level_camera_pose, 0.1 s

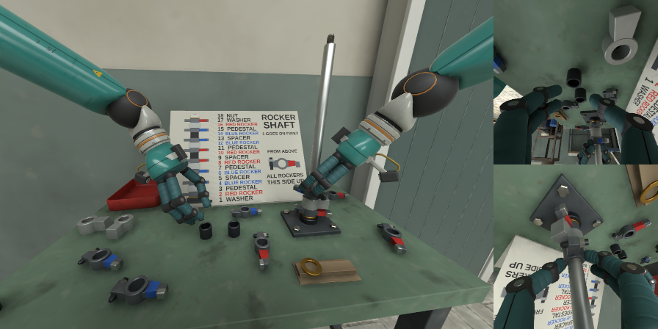R 147 154 343, -54 79 27, -56 -10 -82, 27, tips 0 -21 146, 12 18 145, -12 28 146. L -99 187 305, 52 85 -10, 18 1 98, 37, tips 0 28 145, 12 -27 146, -12 -27 147. Base. Head -6 17. Camera 252, 0 29 96, 100 0 0
R537538336446579527444490418027t500500500i500500500m500500500 L475547326552585490518501598037t500500500i500500500m500500500 B500500500 E500500

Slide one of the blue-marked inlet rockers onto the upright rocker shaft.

R537538336446579528444490418012t500513495i500485494 L475547326552585490518501598038
